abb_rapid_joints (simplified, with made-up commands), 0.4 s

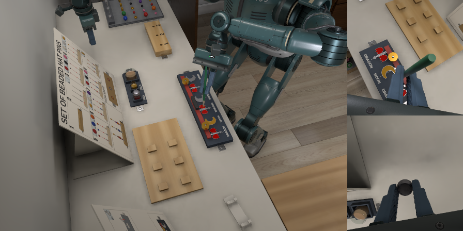R joints 109 46 -104 60 -79 95 -143, 565 -390 118, 1 0 -100, -41 -91 0, 24. L joints 114 32 -100 113 -106 91 -81, 495 127 146, 56 20 -80, 33 -94 0, 7. Torso joints 248. Base. Camera 1024 535 843, -43 -45 -78, -70 72 -3
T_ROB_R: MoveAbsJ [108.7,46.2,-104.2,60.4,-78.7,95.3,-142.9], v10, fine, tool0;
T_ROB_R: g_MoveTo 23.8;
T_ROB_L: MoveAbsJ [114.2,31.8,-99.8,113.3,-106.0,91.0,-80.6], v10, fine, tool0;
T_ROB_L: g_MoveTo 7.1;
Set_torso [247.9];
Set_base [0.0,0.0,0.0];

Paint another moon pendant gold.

T_ROB_R: MoveAbsJ [108.7,46.2,-104.2,60.4,-78.7,95.3,-143.0], v10, fine, tool0;
T_ROB_R: g_MoveTo 17.7;
T_ROB_L: MoveAbsJ [110.7,20.6,-96.8,103.1,-107.6,81.3,-95.4], v300, fine, tool0;
T_ROB_L: g_MoveTo 0.5;
Set_base [0.0,0.2,0.0];
